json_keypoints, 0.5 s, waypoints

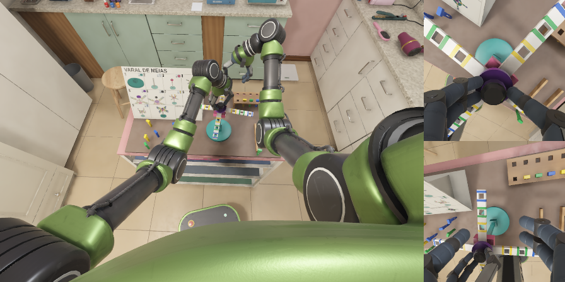R 675 -254 338, 9 13 -99, -29 -95 -15, 65, tips 0 -42 145, 12 41 147, -12 41 147. L 594 -168 263, -1 1 -100, 23 -97 -1, 32, tips 0 25 145, 12 -23 147, -12 -24 147. Base. Camera 96 -16 934, 43 -9 -90, -22 -98 0
{"right": {"points": [664.1, -269.4, 456.3, 687.1, -214.0, 343.9, 662.4, -294.7, 331.5], "thumb": [0.0, -41.6, 145.0], "index": [11.5, 40.9, 146.7], "middle": [-11.5, 40.8, 146.7]}, "left": {"points": [594.8, -169.6, 382.7, 599.6, -193.9, 262.4, 587.6, -143.1, 263.0], "thumb": [0.0, 25.4, 145.0], "index": [11.5, -23.4, 146.7], "middle": [-11.5, -24.3, 146.6]}, "base": [0.0, 0.0, 0.000]}

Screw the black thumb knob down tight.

{"right": {"points": [664.3, -269.4, 456.1, 687.4, -213.8, 343.8, 662.6, -295.1, 331.3], "thumb": [0.0, -42.3, 145.1], "index": [11.5, 41.5, 146.6], "middle": [-11.5, 41.4, 146.7]}, "left": {"points": [595.0, -168.1, 383.0, 609.6, -183.6, 262.8, 579.5, -151.2, 263.1], "thumb": [0.0, 22.0, 146.0], "index": [11.5, -19.1, 146.7], "middle": [-11.5, -20.1, 146.6]}, "base": [-0.1, -0.1, 0.000]}
